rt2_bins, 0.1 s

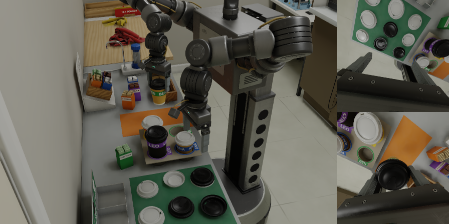R 371 -46 217, 0 -1 -100, 51 -86 1, 83. L 435 415 282, 0 0 -100, 0 -100 0, 110. Base. Camera 832 1139 955, -32 -76 -57, -91 41 -3

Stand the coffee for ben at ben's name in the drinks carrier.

0 123 145 125 129 128 126 69 128 128 128 128 128 128 0 128 128 128
